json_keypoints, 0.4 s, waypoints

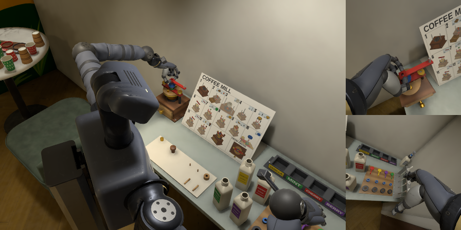R 441 -329 1140, 0 0 -100, 100 0 0, 96, tips 15 -12 123, 21 106 124, 4 106 125, -13 107 122, -28 104 102. L 460 579 998, 7 -27 -96, -95 -32 2, 8, tips 20 -30 107, 19 -62 108, 6 -45 62, -10 -43 56, -22 -41 51. Base. Camera -23 -544 1939, 28 66 -70, 91 -41 -1
{"right": {"points": [440.7, -329.1, 1259.8, 382.6, -329.0, 1139.9, 498.6, -329.1, 1139.8], "thumb": [14.9, -12.0, 123.1], "index": [21.1, 105.6, 124.2], "middle": [3.9, 106.3, 125.3], "ring": [-12.5, 106.7, 121.6], "little": [-28.1, 104.4, 102.2]}, "left": {"points": [451.0, 611.4, 1113.4, 446.5, 574.2, 998.5, 473.4, 583.4, 998.1], "thumb": [19.6, -29.9, 107.1], "index": [19.3, -62.1, 108.1], "middle": [6.1, -44.7, 62.4], "ring": [-10.1, -43.1, 55.7], "little": [-21.9, -41.5, 50.8]}, "base": [0.0, 0.0, 0.000]}

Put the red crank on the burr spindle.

{"right": {"points": [440.6, -329.2, 1259.9, 382.5, -329.1, 1139.9, 498.5, -329.2, 1139.8]}, "left": {"points": [450.2, 611.8, 1112.3, 449.8, 576.0, 997.4, 468.7, 582.5, 997.0], "thumb": [19.6, -44.9, 99.1], "index": [20.9, -47.7, 100.1], "middle": [6.1, -44.7, 62.3], "ring": [-10.2, -43.4, 55.5], "little": [-21.5, -41.5, 50.8]}}
